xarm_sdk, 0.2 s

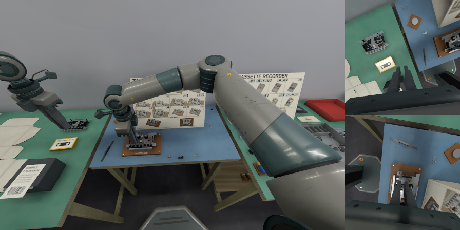R 476 166 63, 0 0 -100, 100 -1 0, 11. L 497 447 171, 0 0 -100, -24 -97 0, 14. Base. Camera 137 -3 558, 71 -5 -70, -7 -100 0
right.set_servo_cartesian([476.0, 165.8, 63.0, -179.9, 0.3, 89.5])
right.set_gripper_position(72)
left.set_servo_cartesian([496.9, 446.6, 170.6, -179.9, 0.0, -14.0])
left.set_gripper_position(92)
base.move(0.0, 0.0, 0.0)

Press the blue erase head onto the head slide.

right.set_servo_cartesian([475.8, 165.8, 59.2, -179.9, 0.2, 89.5])
right.set_gripper_position(2)
left.set_servo_cartesian([496.9, 446.6, 170.5, -179.9, 0.0, -14.0])
